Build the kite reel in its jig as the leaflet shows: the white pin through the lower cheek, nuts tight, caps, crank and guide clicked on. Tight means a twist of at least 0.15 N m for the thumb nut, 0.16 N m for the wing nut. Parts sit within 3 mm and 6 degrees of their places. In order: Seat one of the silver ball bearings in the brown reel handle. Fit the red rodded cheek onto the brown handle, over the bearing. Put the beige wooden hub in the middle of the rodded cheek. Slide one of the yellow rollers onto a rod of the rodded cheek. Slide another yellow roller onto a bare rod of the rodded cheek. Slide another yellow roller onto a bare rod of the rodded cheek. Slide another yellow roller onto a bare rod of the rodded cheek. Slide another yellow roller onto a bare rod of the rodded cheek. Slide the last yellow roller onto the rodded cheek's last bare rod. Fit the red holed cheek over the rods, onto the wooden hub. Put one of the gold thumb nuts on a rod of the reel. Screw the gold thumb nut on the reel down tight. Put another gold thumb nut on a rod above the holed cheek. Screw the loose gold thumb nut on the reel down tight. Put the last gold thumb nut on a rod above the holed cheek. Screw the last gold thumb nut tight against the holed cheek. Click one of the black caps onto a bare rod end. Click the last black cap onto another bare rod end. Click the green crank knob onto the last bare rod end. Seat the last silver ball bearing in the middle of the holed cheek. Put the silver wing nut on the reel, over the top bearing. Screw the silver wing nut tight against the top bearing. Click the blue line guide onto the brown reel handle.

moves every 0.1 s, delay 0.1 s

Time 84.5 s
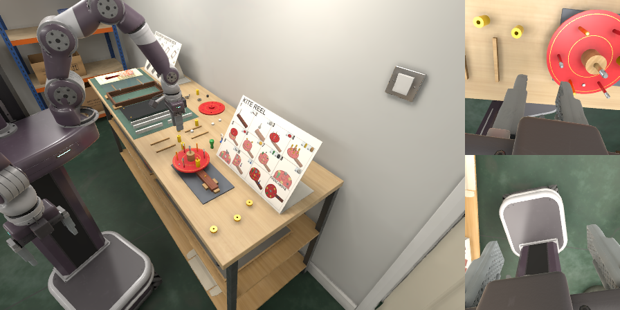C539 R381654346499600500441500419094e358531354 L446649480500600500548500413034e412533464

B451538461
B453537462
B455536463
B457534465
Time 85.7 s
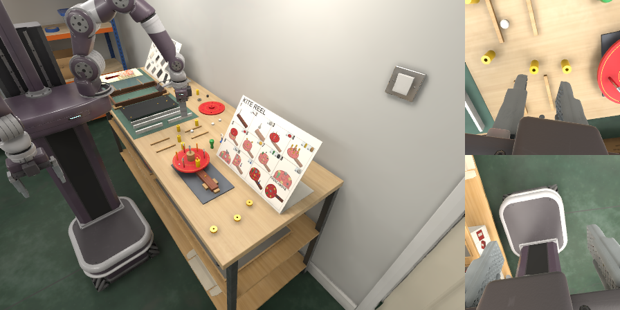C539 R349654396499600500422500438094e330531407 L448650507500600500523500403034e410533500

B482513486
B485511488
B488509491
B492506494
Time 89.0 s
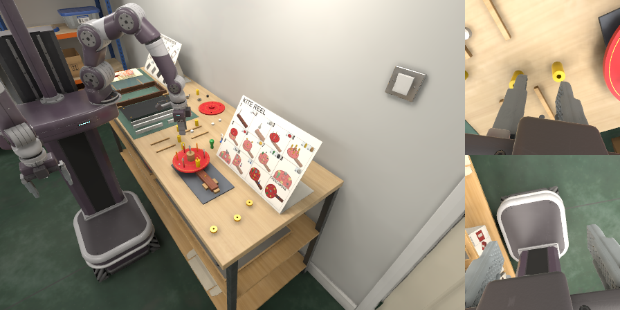C539 R345668405499600501419499442094e326545420 L445670496500600501499501400034e414550498

L498509494
L499504499
L499500500
hold
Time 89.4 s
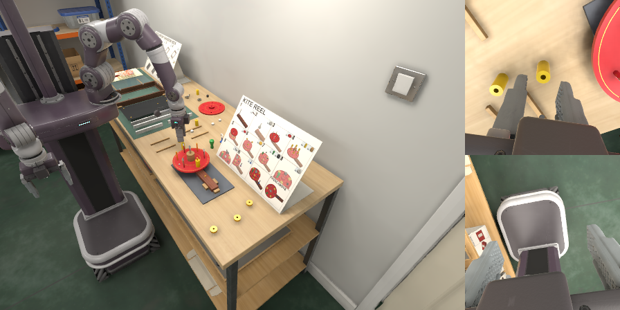C539 R345668405499600501419499442094e326545420 L445675492500600500494500400034e416553496

hold
L499505500
L499512500
L499519500
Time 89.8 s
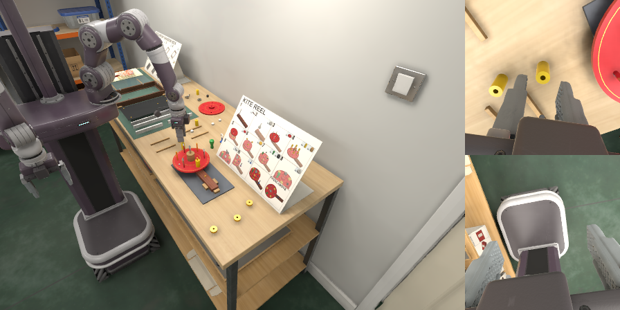C539 R345668405499600501419500442094e326545420 L444676492500600500494500400034e418555495

L499522500
L500518500499501499500
L499511500
hold
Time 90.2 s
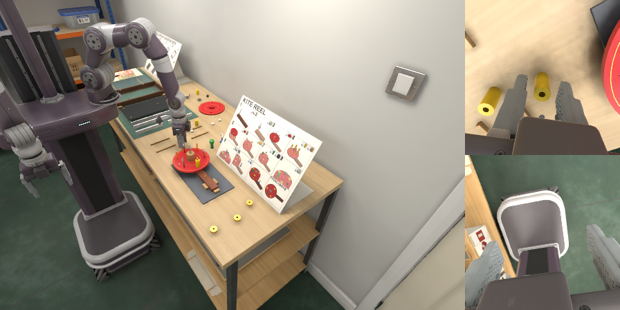C539 R345668405499600501419500442094e326545420 L445684492500600500493500400034e421561495

hold
hold
L499499500500500500466
hold
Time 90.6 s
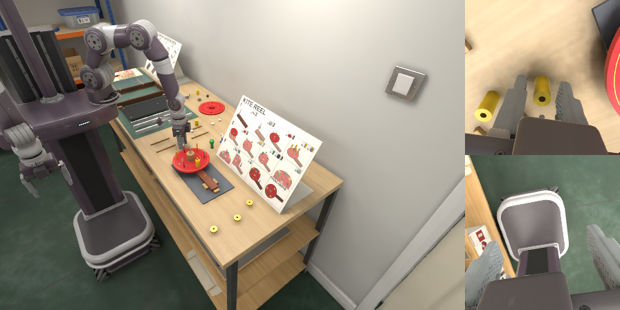C539 R345668405499600501419500442094e326545420 L445685492500600499493499400034e422562495

hold
hold
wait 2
L499490500
L499478499
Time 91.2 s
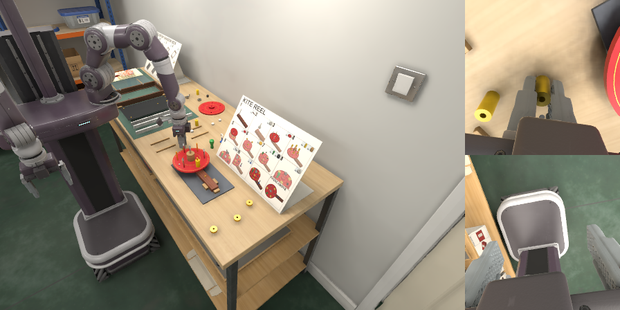C539 R345668405499600501419499442094e326545420 L445685492500600499493499400017e421561495

L500463495500502500500
L503452488500504500500
L508453473500508501500
L512460462500512501500
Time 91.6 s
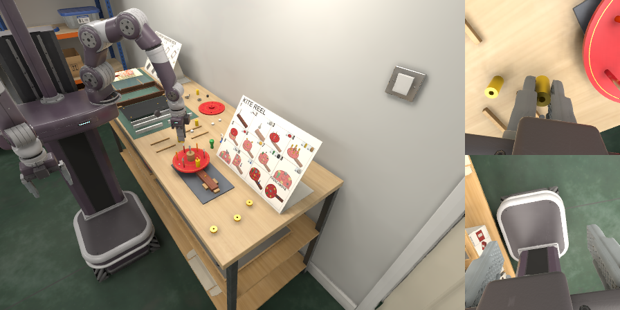C539 R345668405499600501419499442094e326545420 L446671489501600499490500400017e414551494

L513469461500511501500
L512476466499509501500
L507490478499506500500
L503501489499503500500
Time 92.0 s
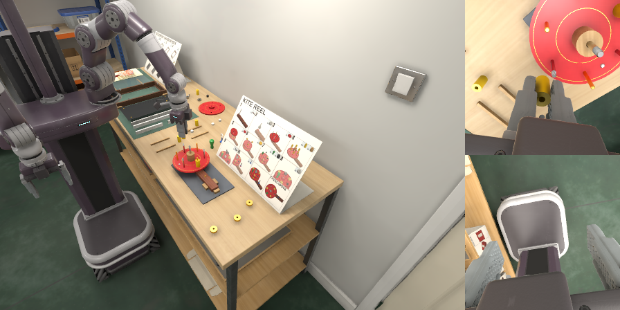C539 R345668405499600501419499442094e326545420 L451657473500600500475500403017e410545488

L501503495
hold
hold
hold
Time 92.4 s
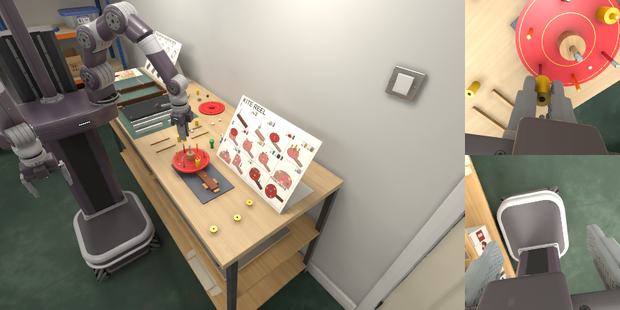C539 R345668405499600501419500442094e326545420 L453658470500600499473499404017e411546486

hold
L499499501
hold
L499499501
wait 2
L494504502
L491509504
L493509503
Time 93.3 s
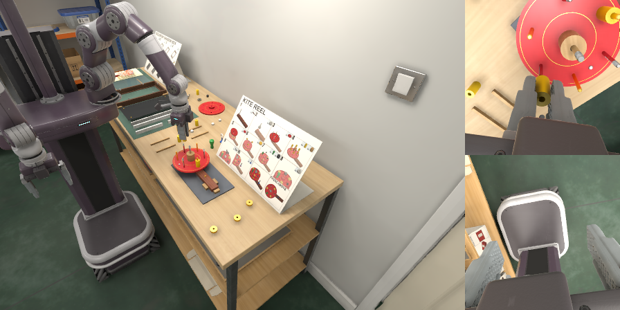C539 R345668405499600501419500442094e326545420 L451659471500600499473499404017e411547486

L496506501
L498507500
L499509500
L499509500
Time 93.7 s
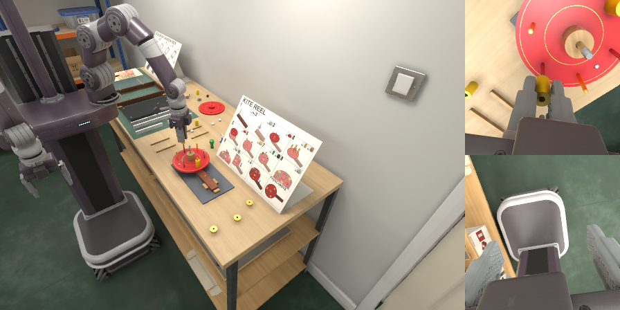C539 R345668405499600501419500442094e326545420 L450663471499600499473499404017e413549486

L499509501
L499505501
hold
hold
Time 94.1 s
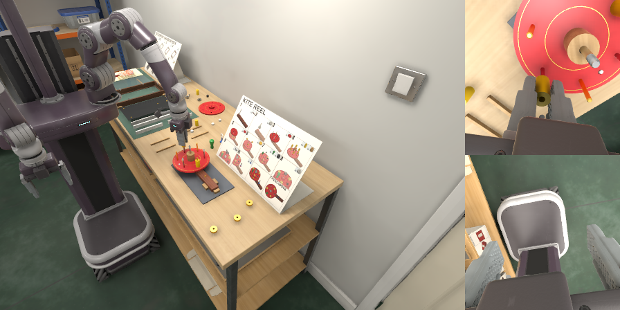C539 R345668405499600501419500442094e326545420 L450667472500600499473499404017e414551485

L499504500
L499510500
L499515500
L499517500
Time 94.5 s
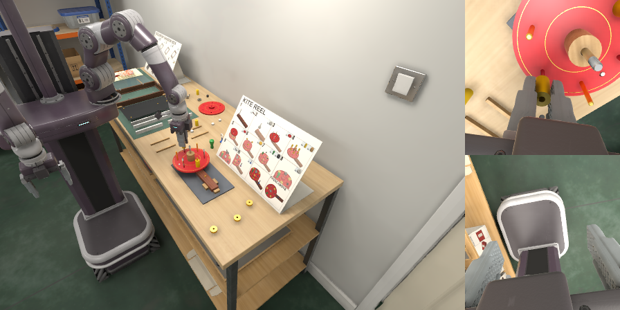C539 R345668405499600501419500442094e326545420 L450670472499600499473499404017e416554484

L498513500
L499507500
hold
L499500501
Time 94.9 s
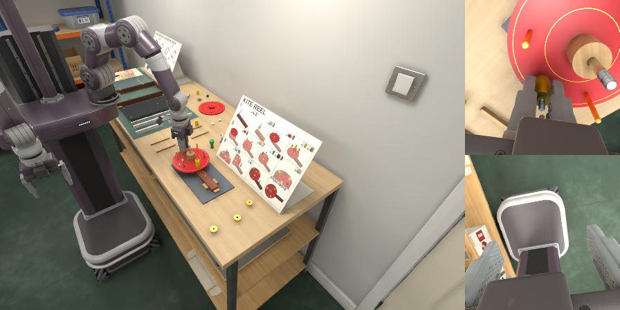C539 R345668405499600501419500442094e326545420 L450675471499600499473499404017e418557484

hold
hold
L499499500500501499515
L499499500500501499510
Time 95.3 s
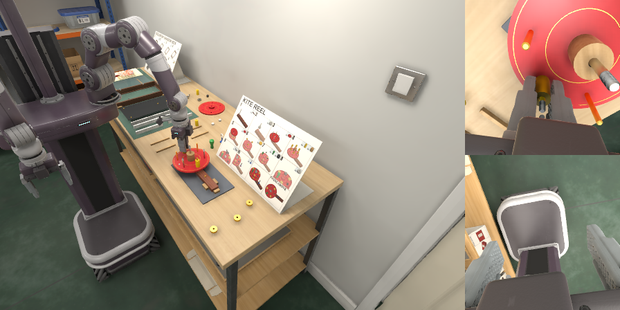C539 R345668405499600501419500442094e326545420 L450675472500600499472499404018e418557484

L499499500500500500500
hold
hold
hold
L499490500
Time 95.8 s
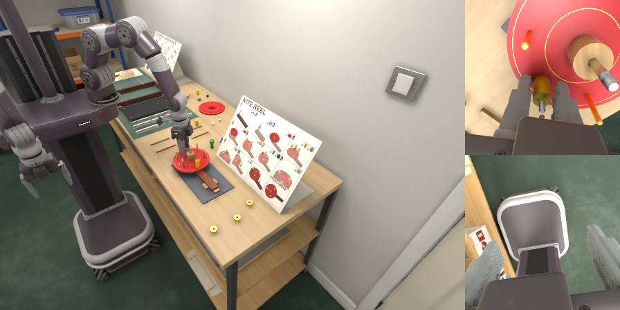C539 R345668405499600501419500442094e326545420 L450675471500600499472499404027e418557484

L499479501
L498464502500499500500
L498455507500497500500
L501468526500493500500
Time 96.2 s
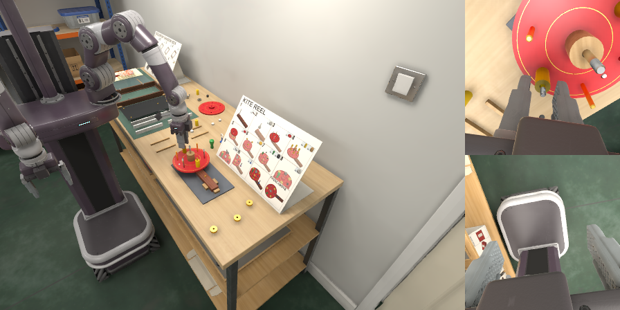C539 R345668405499600501419499442094e326545420 L450667472500600499473499404027e414551485

L502490547500489501507
L504504557501485501500
L504509559501483500500
L503511559501481500500
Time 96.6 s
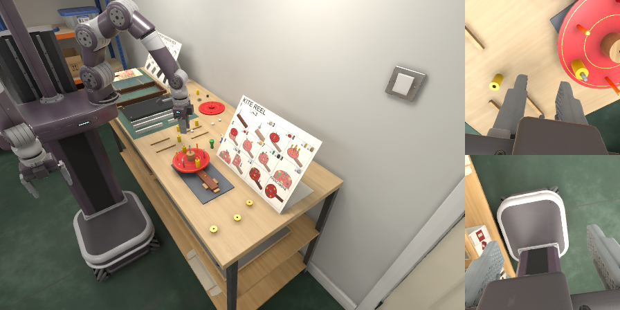C539 R345668405499600501419500442094e326545420 L452659489500600499488499401034e411545496

L502512559501481500500
L502512560501481500500
L503511560502481500500
L502511559502482500500
